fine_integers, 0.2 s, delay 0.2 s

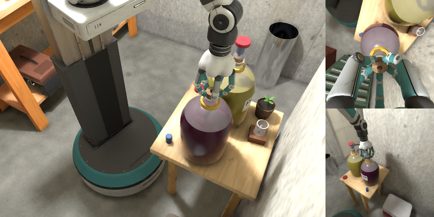R 562 77 335, 6 -8 -99, 98 -19 7, 32, tips 0 -24 146, 23 -8 147, 14 19 146, -15 20 147, -23 -7 146. Base. Camera 863 -427 964, -45 43 -78, 70 71 -1
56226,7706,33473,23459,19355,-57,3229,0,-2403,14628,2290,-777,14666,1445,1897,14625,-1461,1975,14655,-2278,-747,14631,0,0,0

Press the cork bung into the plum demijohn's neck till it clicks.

56202,7669,33289,23324,19509,-50,1757,0,-2002,14428,1690,-626,14416,1095,1497,14425,-1160,1524,14454,-1728,-597,14429,-6,-10,1
